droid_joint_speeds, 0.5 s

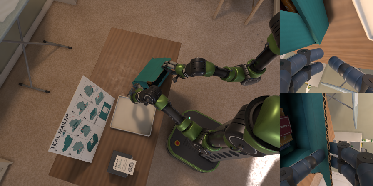R joints -36 -11 130 -15 -99 34, 482 -66 214, 90 -6 -44, 44 -3 90, 0, tips 0 -9 145, 12 6 146, -12 6 147. L joints -9 -2 110 -20 -69 -82, 585 122 133, 53 -46 -71, 38 88 -29, 7, tips 0 12 145, 12 -13 146, -12 -11 147. Torso joints 698. Base. Camera 306 486 1197, 20 -31 -93, -86 -52 -1

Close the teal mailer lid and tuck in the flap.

[0.00, 0.00, 0.00, 0.00, 0.00, 0.00, 1.00, 0.000, 0.000, 0.000, 0.000, 0.000, 0.000, 0.000, 0.000, 0.000, -0.21, 0.79, -1.09, 0.15, -0.19, -0.34, 1.00, 0.000, -0.016, -0.006, 0.000, 0.010, -0.003, 0.000, 0.012, -0.005, 0.000, 0.000, 0.000, 0.000]
